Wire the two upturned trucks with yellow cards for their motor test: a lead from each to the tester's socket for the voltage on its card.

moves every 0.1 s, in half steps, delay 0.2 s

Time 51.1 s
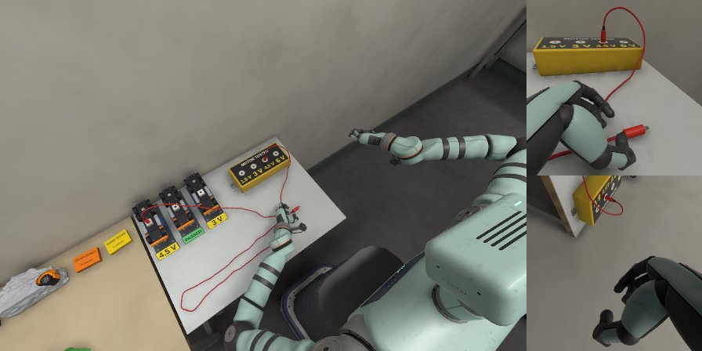C562 R592684400494543590400497495017t514519590i514560592m505537563e685640346 L531734337560567544561497421016t514481590i514441591m505463563e487700231

L509516505t500495500i500505500
L503514499
Li501505500
L499502497i501505500
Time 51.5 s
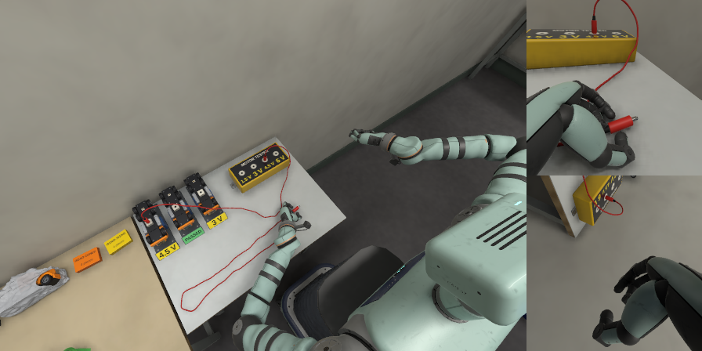C562 R592684400494543590400497495017t514519590i514560592m505537563e685640346 L534739340559568544561497421011t514478590i514444592m505463562e491703235

Lt501498500i501505500
Li500505500
Lt500497500i500505500
Lt500497500i499500500
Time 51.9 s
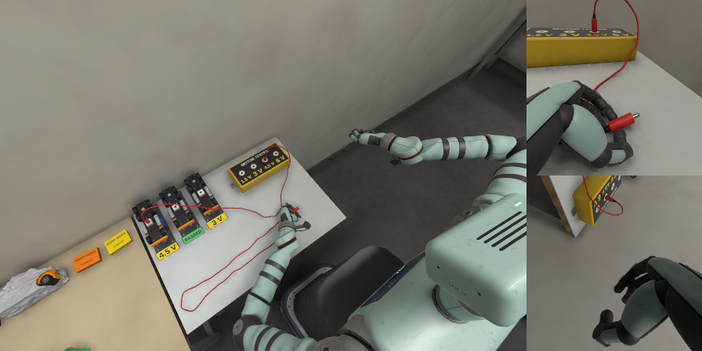C562 R592684400494543590400497495017t514519590i514560592m505537563e685640347 L534739340559568543561497421006t514475590i515450592m505463561e492703235

Lt500501500i500501500
Lt501491495i502510494m499500500
Lt502482489i504519487m500500498
Lt504476484i506522481m500500497
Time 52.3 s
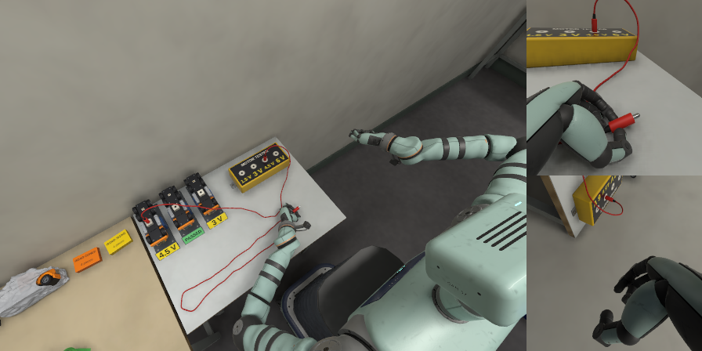C562 R592684400494543590400497495017t514519590i514560592m505537563e685640347 L534739340559568543561497421004t515474591i515451592m505463561e492703235

Lt503477485i505521483
L499496497t503476484i505522483m500500497
L499488497t503479488i505519487
L499476497t503483490i504517489m500500497
